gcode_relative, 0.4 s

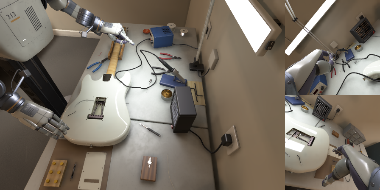R 388 -316 157, 0 0 -100, 100 0 0, 96, tips 15 -12 123, 21 106 124, 4 106 125, -13 107 122, -28 104 102. L 485 186 201, 44 16 -89, -89 -7 -45, 0, tips 33 -78 95, 28 -106 124, 6 -40 64, -10 -37 59, -22 -37 55. Base. Camera 806 -482 716, -19 58 -79, 95 31 0

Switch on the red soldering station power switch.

T2 G91 G1 X7.7 Y35.3 Z-16.5 A1.6 B-2.2 C-1.1 S0.0
